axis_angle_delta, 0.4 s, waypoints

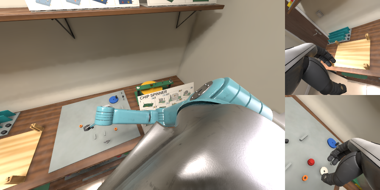R 406 -145 186, 0 -1 -100, 87 -50 0, 34, tips 15 23 125, 24 71 125, 6 72 125. L 412 401 463, 0 0 -100, -97 -26 0, 60, tips 15 -9 125, 23 -84 126, 7 -85 126. Base. Head -49 48. Camera 74 -59 704, 45 -51 -74, -75 -66 0

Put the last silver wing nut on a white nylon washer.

right position: -1.9 7.8 -5.4; rotation: 0.03 -0.02 1.00 11.0; gripper: 3.4; thumb: 0.0 0.0 0.0; index: 0.0 0.0 0.1; middle: 0.0 0.0 0.0
left position: 0.0 0.0 0.0; gripper: 6.0; thumb: 0.0 0.0 0.0; index: 0.0 0.0 0.0; middle: 0.0 0.0 0.0
